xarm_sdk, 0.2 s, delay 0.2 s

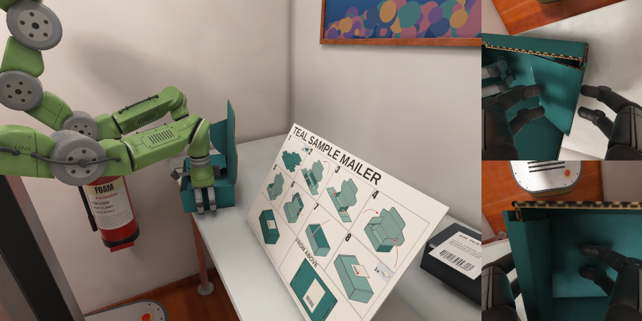R 438 35 1, 1 3 -100, 10 99 3, 50, tips 18 -33 132, 18 33 131, -18 33 132, -18 -33 132. L 464 222 61, 28 -30 -91, 13 95 -27, 50, tips 19 33 132, 18 -34 132, -18 -33 132, -18 33 132. Base. Camera 375 -710 490, 22 88 -42, 96 -27 -7
right.set_servo_cartesian([437.8, 34.5, 0.9, 178.1, 0.5, 174.2])
right.set_gripper_position(336)
right.move_thumb(18.1, -33.0, 132.4)
right.move_index(18.4, 32.8, 131.4)
right.move_middle(-18.4, 33.1, 131.5)
right.move_ring(-18.4, -32.8, 131.5)
left.set_servo_cartesian([464.4, 221.7, 60.5, -163.4, 17.9, 177.5])
left.set_gripper_position(337)
left.move_thumb(18.7, 32.6, 132.0)
left.move_index(18.4, -33.5, 132.0)
left.move_middle(-18.4, -33.0, 131.5)
left.move_ring(-18.4, 32.9, 131.8)
base.move(0.0, 0.0, 0.0)

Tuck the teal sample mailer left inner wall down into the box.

right.set_servo_cartesian([434.7, 33.3, -8.6, 179.6, 0.5, 174.4])
right.set_gripper_position(383)
right.move_thumb(18.3, -32.6, 132.0)
right.move_index(18.4, 39.2, 136.3)
right.move_middle(-18.4, 32.0, 132.6)
right.move_ring(-18.4, -26.4, 130.5)
left.set_servo_cartesian([481.0, 219.7, 56.7, -175.1, 30.8, 175.3])
left.set_gripper_position(325)
left.move_thumb(18.7, 31.6, 131.7)
left.move_index(18.4, -32.0, 132.0)
left.move_middle(-18.4, -32.7, 131.5)
left.move_ring(-18.4, 32.0, 131.3)
base.move(0.0, -0.1, 0.0)
